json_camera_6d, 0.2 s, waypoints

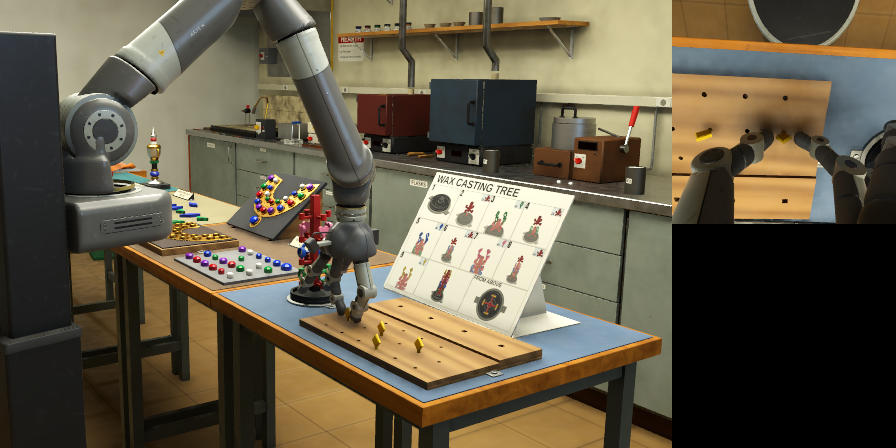R 25 165 1561, -2 98 20, -55 -18 81, 26, tips 0 -26 176, 30 124 157, 0 23 178, -30 122 159. Base. Camera 480, 1 -98 -19
{"arm": {"position": [0.025, 0.165, 1.561], "rotation": [-0.832, 0.098, -0.545, -0.554, -0.178, 0.813], "gripper": 0.026, "thumb": [0.000, -0.026, 0.176], "index": [0.030, 0.124, 0.157], "middle": [0.000, 0.023, 0.178], "ring": [-0.030, 0.122, 0.159]}, "base": [0.000, 0.000, 0.000]}

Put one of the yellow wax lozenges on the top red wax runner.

{"arm": {"position": [0.025, 0.165, 1.560], "rotation": [-0.832, 0.098, -0.546, -0.554, -0.178, 0.813], "gripper": 0.018, "thumb": [0.000, -0.022, 0.176], "index": [0.030, 0.124, 0.157], "middle": [0.000, 0.019, 0.178], "ring": [-0.030, 0.124, 0.157]}, "base": [0.000, 0.000, 0.000]}
